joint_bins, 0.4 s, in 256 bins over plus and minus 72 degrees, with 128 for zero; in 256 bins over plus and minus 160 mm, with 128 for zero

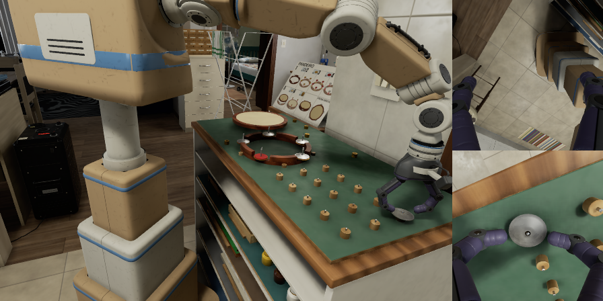R joints 60 82 -116 42 -42 35 -50, 137 -755 914, 0 0 -100, -45 89 0, 45, tips 0 -31 130, 0 30 130. L joints -10 146 23 125 -53 44 -111, 293 339 1244, 0 0 -100, 0 -100 0, 126, tips 0 75 146, 0 -74 147. Torso joints 643. Base. Camera -533 -633 1290, 81 43 -40, 47 -88 3

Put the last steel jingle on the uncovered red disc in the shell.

123 126 128 127 133 129 132 92 128 128 128 128 128 128 128 128 128 128 128 128 128 255 128 128 128 128 128 128 128 128 128 128
